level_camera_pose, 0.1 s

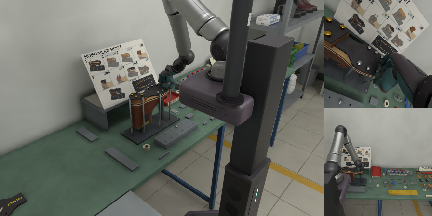R 18 628 1316, -3 100 3, -73 -4 69, 1, tips 17 35 106, 18 57 107, 7 45 63, -10 43 56, -22 42 51. Base. Camera 846, 0 49 87, 100 0 0
R504657579497600503427496569001t500500500i500500500m500500500r500500500l500500500 B500500500

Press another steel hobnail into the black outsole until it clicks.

R505653579497600502427496569006t500496499i500504499l500499501
